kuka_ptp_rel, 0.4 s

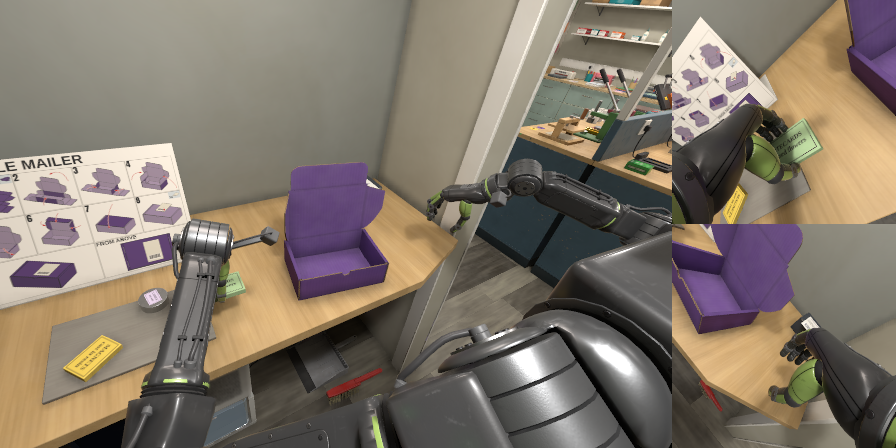R joints 52 53 -51 114 54 -63 24, 510 -172 1001, 13 7 -99, 86 49 14, 51, tips 15 14 124, 21 80 125, 4 79 125, -12 80 121, -28 82 109. L joints 22 56 -12 102 46 -73 22, 509 404 951, 0 1 -100, -100 -7 0, 53, tips 15 -12 124, 21 -80 126, 4 -80 126, -13 -78 121, -27 -75 109. Torso joints 472. Base. Camera 8 404 1454, 73 -37 -58, -39 -91 10

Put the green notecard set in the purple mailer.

R: GRIP(50.6)
L: PTP_REL {A1 8.00, A2 -7.87, A3 -7.98, A4 5.95, A5 -4.82, A6 -7.88, A7 3.69}
L: GRIP(37.7)
L: SET_thumb({thumb_x -1.4, thumb_y 0.1, thumb_z -0.2})
